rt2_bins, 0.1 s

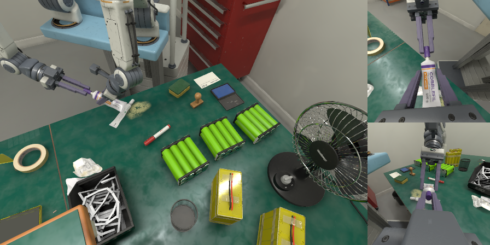R 573 51 904, -7 93 -35, 99 2 -15, 14. L 569 115 883, -11 -67 -73, -99 -1 16, 39. Camera 971 535 1456, -55 -12 -83, -27 96 4

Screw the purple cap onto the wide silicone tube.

0 128 129 128 127 131 127 225 128 128 128 128 128 128 146
